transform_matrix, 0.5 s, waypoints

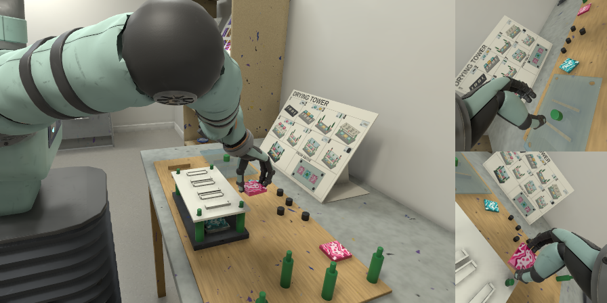R 510 -192 134, 1 0 -100, 99 14 1, 45, tips 13 9 104, 20 66 105, 5 66 105. L 593 183 132, 0 0 -100, -89 46 0, 37, tips 13 -15 104, 20 -64 105, 5 -64 105. Base. Camera 228 -714 450, 35 86 -37, 93 -37 3
right matrix: -0.139 0.990 0.006 0.510 0.990 0.139 -0.002 -0.192 -0.003 0.005 -1.000 0.134; gripper: 0.045; thumb: 0.013 0.009 0.104; index: 0.020 0.066 0.105; middle: 0.005 0.066 0.105
left matrix: -0.462 -0.887 0.003 0.593 -0.887 0.462 -0.001 0.183 0.000 -0.003 -1.000 0.132; gripper: 0.037; thumb: 0.013 -0.015 0.104; index: 0.020 -0.064 0.105; middle: 0.005 -0.064 0.105
base: 0.000 0.000 0.000

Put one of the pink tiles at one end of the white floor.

right matrix: -0.031 1.000 -0.001 0.447 1.000 0.031 -0.004 -0.066 -0.004 -0.001 -1.000 0.137; gripper: 0.030; thumb: 0.014 0.029 0.101; index: 0.019 0.055 0.103; middle: 0.005 0.056 0.103
left matrix: -0.462 -0.887 0.003 0.593 -0.887 0.462 -0.001 0.184 -0.001 -0.003 -1.000 0.132; gripper: 0.036; thumb: 0.013 -0.014 0.104; index: 0.020 -0.063 0.105
